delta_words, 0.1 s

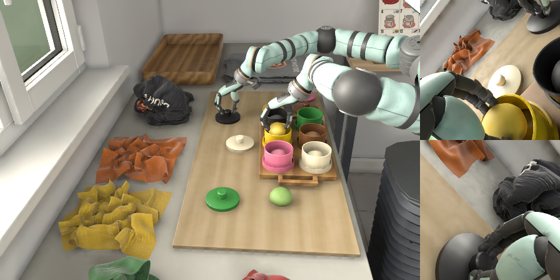R 29 648 1215, 0 100 0, -99 0 11, 21, tips 12 23 105, 20 55 105, 6 56 105. L 166 597 1015, 0 100 -1, 99 0 -11, 38, tips 13 -14 104, 20 -65 105, 5 -65 105. Base. Camera 690, -3 53 85, 100 5 0

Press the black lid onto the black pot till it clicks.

R right 1 down 6 tipaway 0 close 15t501505499i500498499m500499499 L right 1 down 4 tipaway 0 close 1t500501500i500499500m500499500 B500500500
